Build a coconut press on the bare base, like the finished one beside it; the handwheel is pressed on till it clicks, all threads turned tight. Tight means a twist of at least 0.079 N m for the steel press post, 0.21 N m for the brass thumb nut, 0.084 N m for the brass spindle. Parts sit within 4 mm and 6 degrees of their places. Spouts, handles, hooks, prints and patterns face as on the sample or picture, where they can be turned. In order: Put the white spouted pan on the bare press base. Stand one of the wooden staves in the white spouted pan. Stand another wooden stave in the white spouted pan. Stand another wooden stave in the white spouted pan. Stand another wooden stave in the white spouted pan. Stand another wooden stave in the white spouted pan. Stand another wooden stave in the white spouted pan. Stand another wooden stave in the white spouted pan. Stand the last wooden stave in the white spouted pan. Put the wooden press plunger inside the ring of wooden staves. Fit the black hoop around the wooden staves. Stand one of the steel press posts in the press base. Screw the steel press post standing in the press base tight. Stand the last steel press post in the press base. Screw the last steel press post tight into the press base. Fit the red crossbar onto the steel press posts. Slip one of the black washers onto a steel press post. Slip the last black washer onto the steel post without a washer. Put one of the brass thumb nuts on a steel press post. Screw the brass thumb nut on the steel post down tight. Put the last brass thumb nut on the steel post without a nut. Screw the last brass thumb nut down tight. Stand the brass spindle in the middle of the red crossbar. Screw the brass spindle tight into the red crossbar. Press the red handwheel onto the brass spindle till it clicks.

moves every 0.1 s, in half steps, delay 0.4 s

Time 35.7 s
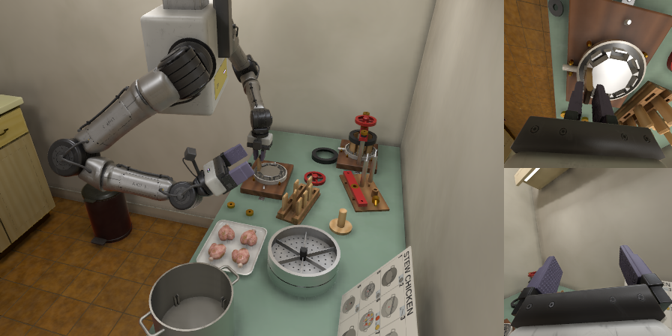C533 R495624453585450520518491402094e379633467 L505709589499600500596501471016e490637666

L502478499500500500511
L509456492500502500500
L533450468500506500500
L557456440500510500500
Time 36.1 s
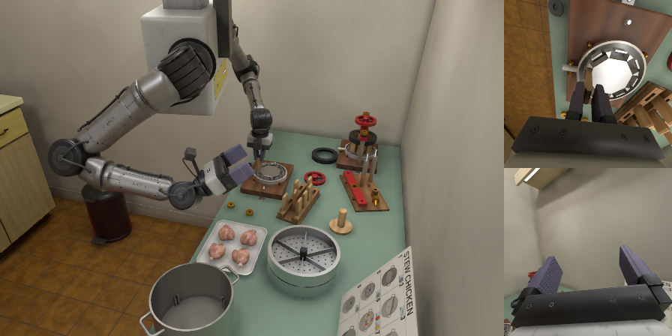C533 R495624453585450520518491402094e379633467 L505709589499600500596501471016e490637665

L571472423500512500500
L575488419500514500500e569538424
L575500422500514500500e569532421
L578508422500514500500e562528419
